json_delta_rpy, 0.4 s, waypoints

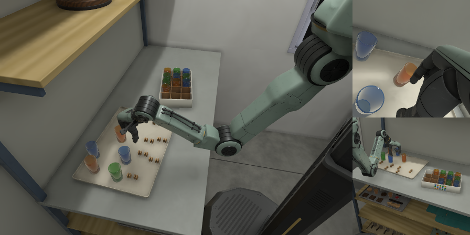R 570 364 117, 3 0 -100, 100 -6 3, 37, tips 19 18 149, 20 95 150, 8 52 89, -13 48 80. Base. Camera -2 673 817, 50 -52 -69, -72 -70 1

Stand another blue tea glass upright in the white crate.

{"arm": {"position": {"x": -26.0, "y": 57.0, "z": -2.2}, "rotation": {"roll": 0.4, "pitch": 0.3, "yaw": 0.5}, "thumb": {"thumb_x": -0.2, "thumb_y": 0.1, "thumb_z": 0.0}, "index": {"index_x": 0.0, "index_y": 0.1, "index_z": 0.0}, "middle": {"middle_x": -0.3, "middle_y": 0.2, "middle_z": -0.1}, "ring": {"ring_x": 0.0, "ring_y": 0.0, "ring_z": 0.1}}, "base": {"forward": -0.1, "left": 0.0, "turn_left": 0.0}}
